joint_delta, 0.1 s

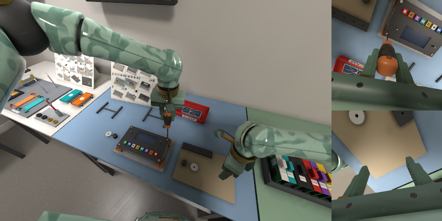R joints 78 55 -96 134 100 -100 56, 318 -207 96, -1 -1 -100, 83 -56 -1, 73. L joints 120 12 -119 97 135 -77 91, 447 30 215, 0 -1 -100, 7 100 -1, 31. Torso joints 356. Base. Camera 139 8 574, 69 7 -72, 10 -100 0

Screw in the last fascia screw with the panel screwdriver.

R503501501502503498502500 L537481458502527545750469 T498 B500500500
